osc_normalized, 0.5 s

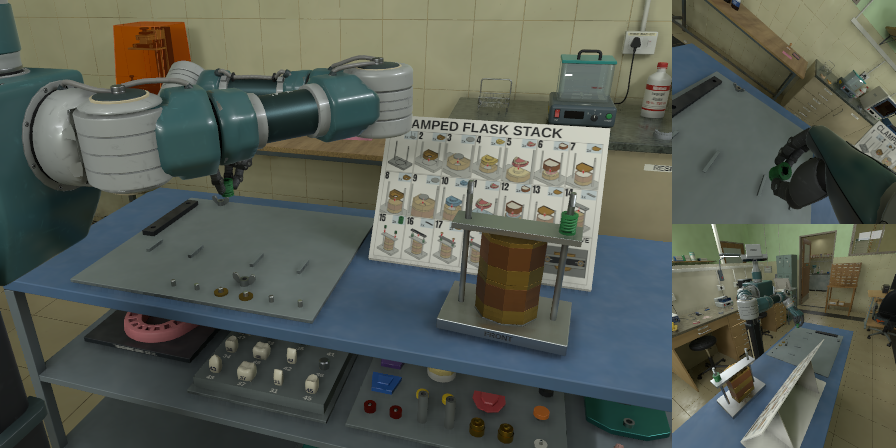R 440 -68 1027, 0 0 -100, 100 -10 0, 16, tips 15 30 124, 24 61 125, 6 60 125, -10 43 56, -22 42 51. Base. Camera -450 -585 1397, 86 29 -41, 31 -95 -2

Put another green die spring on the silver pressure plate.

[-0.068, -0.702, 0.236, 0.000, 0.000, 0.000, 0.97, 0.000, 0.000, 0.000, 0.000, 0.000, 0.000, 0.000, 0.000, 0.000, 0.000, 0.000, 0.000, 0.000, 0.000, 0.000, 0.000, 0.000, 0.000]
